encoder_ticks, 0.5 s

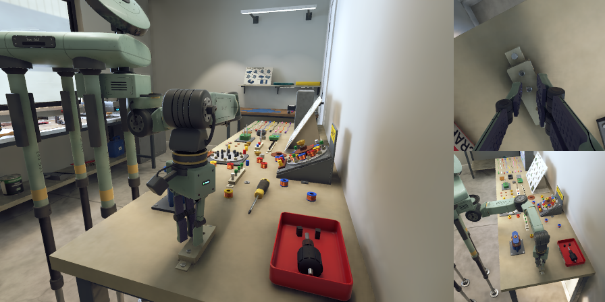R joints 26 102 88 80 79 94 27, 456 -539 43, 0 0 -100, -72 69 0, 20. Torso joints 616. Base. Camera 509 -975 331, 3 96 -26, 100 -3 1
2345,3203,3051,2960,2946,3118,2357,20,616,0,0,2048

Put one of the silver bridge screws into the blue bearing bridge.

2341,3193,3056,2966,2953,3105,2357,7,616,0,0,2048
